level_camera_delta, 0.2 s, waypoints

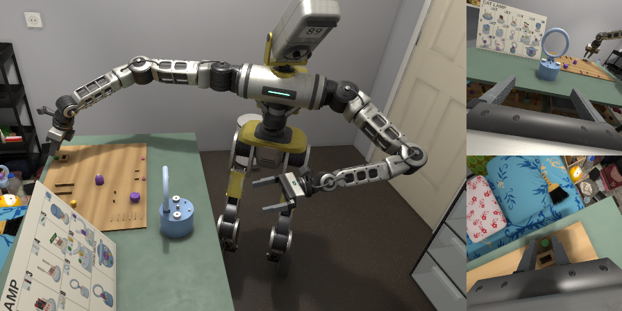R -611 750 1057, -41 91 1, 1 0 100, 29. L 145 670 777, -96 21 -19, -20 1 98, 110. Base. Camera 798, 5 56 83, 100 -9 0

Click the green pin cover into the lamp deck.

R499508499 L500500500 B500500500
